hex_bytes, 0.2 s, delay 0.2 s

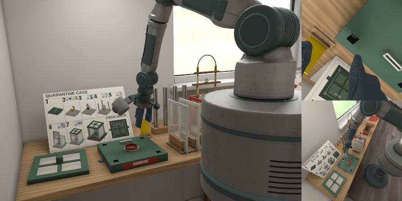R -68 371 1164, -20 94 26, -63 8 -77, 61. Base. Camera 477, -1 21 98, 100 3 0

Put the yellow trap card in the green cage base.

79076883487571E977519800800800
